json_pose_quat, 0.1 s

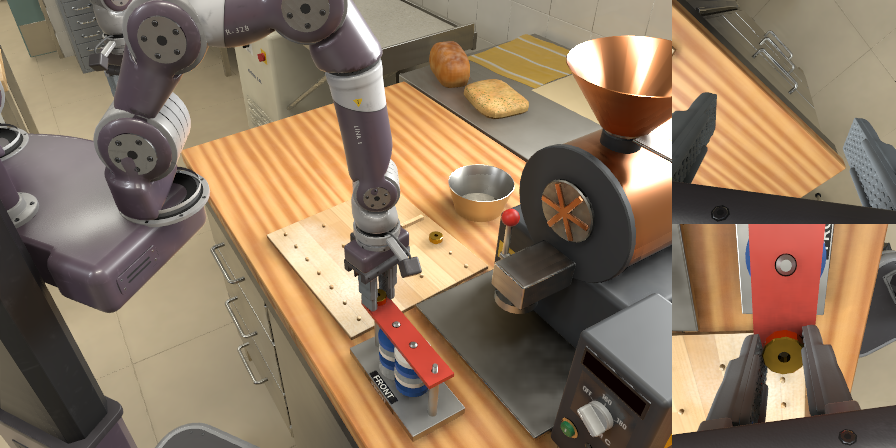R 189 -463 144, 0 1 -100, -92 40 1, 28. L 335 100 316, 0 0 -100, 0 100 0, 94. Base. Camera -426 -744 847, 68 38 -63, 44 -89 -7
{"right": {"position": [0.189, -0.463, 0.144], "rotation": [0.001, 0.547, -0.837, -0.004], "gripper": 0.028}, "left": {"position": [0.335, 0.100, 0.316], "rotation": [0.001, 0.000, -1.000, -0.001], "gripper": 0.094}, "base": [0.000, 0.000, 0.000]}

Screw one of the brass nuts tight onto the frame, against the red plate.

{"right": {"position": [0.189, -0.464, 0.144], "rotation": [0.000, 0.329, -0.944, -0.004], "gripper": 0.000}, "left": {"rotation": [0.001, 0.000, -1.000, 0.000]}}
